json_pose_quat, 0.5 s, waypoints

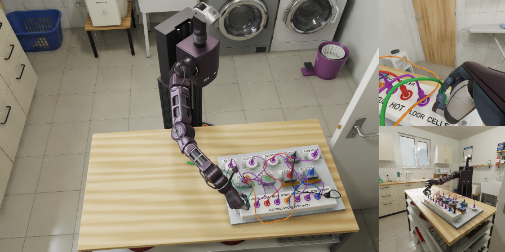R 698 -390 88, 43 56 -70, 80 -60 1, 0, tips 15 32 89, 16 44 91, 6 37 53, -8 36 47, -18 35 43. Base. Camera 984 -978 1427, -44 42 -79, 71 70 -3
{"arm": {"position": [0.698, -0.390, 0.088], "rotation": [0.167, -0.824, -0.417, -0.346], "gripper": 0.000, "thumb": [0.015, 0.032, 0.089], "index": [0.016, 0.044, 0.091], "middle": [0.006, 0.037, 0.053], "ring": [-0.008, 0.036, 0.047], "little": [-0.018, 0.035, 0.043]}, "base": [0.000, 0.000, 0.000]}

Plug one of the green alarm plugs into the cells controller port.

{"arm": {"position": [0.699, -0.391, 0.090], "rotation": [0.167, -0.825, -0.416, -0.344], "gripper": 0.008, "thumb": [0.014, 0.024, 0.091], "index": [0.014, 0.055, 0.092], "middle": [0.005, 0.036, 0.061], "ring": [-0.008, 0.034, 0.053], "little": [-0.018, 0.034, 0.047]}}
